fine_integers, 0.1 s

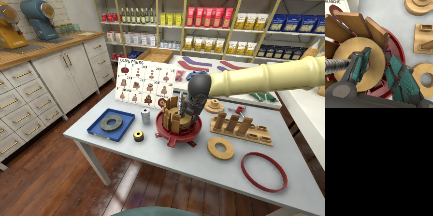R 627 -25 912, 41 6 -91, -27 -94 -19, 46. Head 11 40. Camera 134 15 1352, 75 14 -64, 19 -98 0
62739,-2547,91176,-29138,4708,-6161,4576,1863,6979

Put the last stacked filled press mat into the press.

62596,-3175,93042,-29109,4711,-6172,4578,1889,6963
